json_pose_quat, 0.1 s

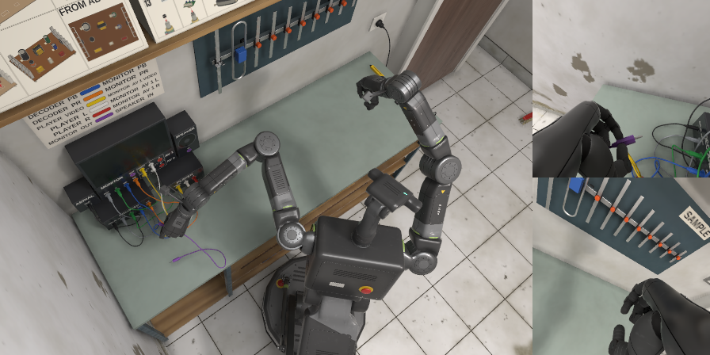R 501 58 528, 0 0 -100, 87 50 0, 8, tips 18 31 106, 18 64 108, 7 43 74, -10 40 66, -22 39 60. L 71 681 184, 19 48 -86, 98 -14 13, 0, tips 18 -36 106, 18 -57 108, 7 -45 63, -10 -43 56, -22 -41 51. Base. Camera -378 325 1604, 45 1 -89, 15 -99 6
{"right": {"position": [0.501, 0.058, 0.528], "rotation": [0.000, 0.501, 0.866, -0.001], "gripper": 0.008, "thumb": [0.018, 0.031, 0.106], "index": [0.018, 0.064, 0.108], "middle": [0.007, 0.043, 0.074], "ring": [-0.010, 0.040, 0.066], "little": [-0.022, 0.039, 0.060]}, "left": {"position": [0.071, 0.681, 0.184], "rotation": [0.120, -0.718, -0.644, -0.237], "gripper": 0.000, "thumb": [0.018, -0.036, 0.106], "index": [0.018, -0.057, 0.108], "middle": [0.007, -0.045, 0.063], "ring": [-0.010, -0.043, 0.056], "little": [-0.022, -0.041, 0.051]}, "base": [0.000, 0.000, 0.000]}

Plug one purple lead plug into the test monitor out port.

{"right": {"position": [0.501, 0.058, 0.529], "rotation": [0.000, 0.501, 0.866, 0.000], "little": [-0.021, 0.039, 0.060]}, "left": {"position": [0.114, 0.720, 0.206], "rotation": [0.069, -0.789, -0.551, -0.263], "thumb": [0.019, -0.044, 0.102], "index": [0.020, -0.048, 0.103], "little": [-0.021, -0.041, 0.052]}}
